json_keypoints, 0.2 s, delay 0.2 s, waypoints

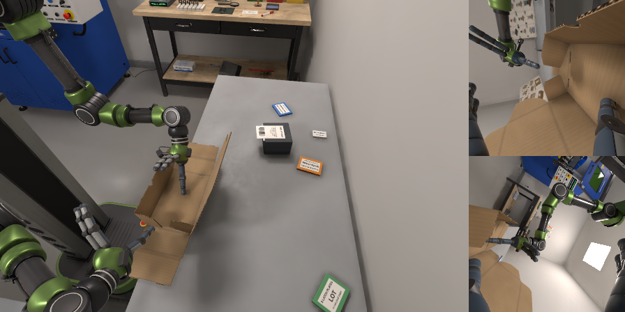R 458 -172 177, -30 95 7, -52 -22 82, 126, tips 0 -102 128, 12 101 129, -12 101 129. L 527 -4 100, 9 -97 -24, 15 25 -96, 126, tips 0 90 138, 12 -101 129, -12 -101 129. Base. Camera 803 -412 753, -11 65 -75, 99 17 0
{"right": {"points": [493.7, -286.3, 168.9, 496.0, -155.7, 117.2, 419.6, -188.5, 237.4], "thumb": [0.0, -101.8, 127.6], "index": [11.5, 101.2, 129.3], "middle": [-11.5, 101.2, 129.3]}, "left": {"points": [516.9, 111.8, 128.8, 538.5, 14.1, 30.2, 516.0, -22.6, 169.8], "thumb": [0.0, 90.1, 137.9], "index": [11.5, -101.2, 129.3], "middle": [-11.5, -101.2, 129.3]}, "base": [0.0, 0.0, 0.000]}

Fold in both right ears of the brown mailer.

{"right": {"points": [533.1, -272.7, 143.4, 538.1, -132.7, 133.2, 477.5, -198.4, 248.8], "thumb": [0.0, -103.5, 126.4], "index": [11.5, 102.4, 128.2], "middle": [-11.5, 102.4, 128.2]}, "left": {"points": [515.2, 110.7, 116.2, 534.5, 9.2, 21.0, 514.3, -22.0, 162.3], "thumb": [0.0, 109.3, 116.8], "index": [11.5, -102.6, 128.0], "middle": [-11.5, -102.6, 128.0]}, "base": [0.0, 0.6, 0.000]}
